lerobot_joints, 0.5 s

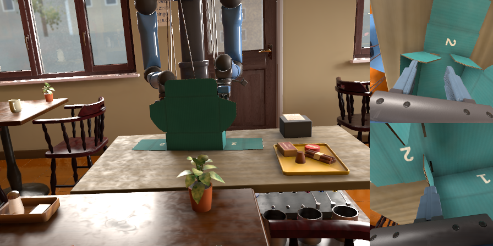R joints -20 -4 103 -10 -79 28, 474 -111 89, 37 -4 -93, 13 99 1, 0. L joints -12 -7 116 0 -104 -85, 397 149 128, 9 -1 -100, 99 -12 9, 52. Torso joints 743. Base. Camera 1863 86 484, -96 -8 -26, -6 100 -7
{"right_j1.pos": -20.0, "right_j2.pos": -3.7, "right_j3.pos": 102.7, "right_j4.pos": -9.7, "right_j5.pos": -79.4, "right_j6.pos": 27.5, "right_grip.pos": 0, "left_j1.pos": -12.1, "left_j2.pos": -6.8, "left_j3.pos": 115.6, "left_j4.pos": -0.4, "left_j5.pos": -103.8, "left_j6.pos": -85.0, "left_grip.pos": 56, "t1.pos": 742.8, "forward.pos": 0.0, "left.pos": 0.0, "turn_left.pos": 0.0}

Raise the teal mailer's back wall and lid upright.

{"right_j1.pos": -19.8, "right_j2.pos": -3.4, "right_j3.pos": 101.1, "right_j4.pos": -9.8, "right_j5.pos": -78.0, "right_j6.pos": 27.5, "right_grip.pos": 1, "left_j1.pos": -12.0, "left_j2.pos": -6.6, "left_j3.pos": 111.2, "left_j4.pos": -0.4, "left_j5.pos": -99.8, "left_j6.pos": -85.1, "left_grip.pos": 56, "t1.pos": 742.3, "forward.pos": 0.0, "left.pos": 0.0, "turn_left.pos": 0.0}
